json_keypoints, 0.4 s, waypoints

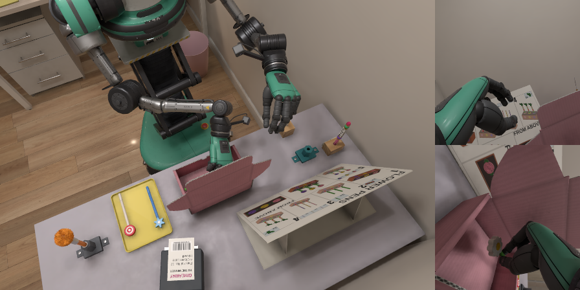R 598 -67 84, 5 -56 -83, 98 -12 14, 0, tips 15 35 125, 16 52 126, 6 45 63, -10 43 56, -22 41 51. L 650 86 327, 48 -48 -73, -81 9 -58, 26, tips 15 -26 125, 24 -68 125, 6 -67 125, -10 -40 66, -21 -39 60. Camera 924 -206 950, -42 21 -88, 51 86 -4
{"right": {"points": [592.1, -0.2, 183.5, 588.3, -66.0, 82.8, 607.9, -68.4, 85.5], "thumb": [15.0, 35.2, 124.9], "index": [16.4, 52.4, 125.8], "middle": [6.3, 45.1, 62.8], "ring": [-10.2, 43.1, 56.3], "little": [-21.8, 41.4, 51.3]}, "left": {"points": [592.7, 144.4, 415.1, 631.4, 88.5, 313.5, 668.6, 84.4, 340.5], "thumb": [15.1, -26.2, 124.6], "index": [23.8, -67.8, 125.4], "middle": [6.3, -67.0, 125.4], "ring": [-9.9, -40.1, 65.9], "little": [-21.1, -38.7, 60.0]}}

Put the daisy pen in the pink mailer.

{"right": {"points": [599.1, 3.4, 170.1, 595.0, -62.5, 69.3, 614.7, -64.8, 72.1], "thumb": [17.0, 51.2, 119.9], "index": [18.7, 40.0, 121.4], "middle": [6.3, 45.2, 62.7], "ring": [-10.4, 43.4, 56.4], "little": [-20.7, 40.6, 52.1]}, "left": {"points": [592.5, 144.3, 415.3, 631.4, 88.4, 313.9, 668.2, 84.3, 340.6], "thumb": [15.2, -27.2, 124.1], "index": [23.8, -67.6, 125.0], "middle": [6.3, -66.4, 124.9], "ring": [-10.8, -40.2, 66.1], "little": [-21.2, -38.7, 59.5]}}
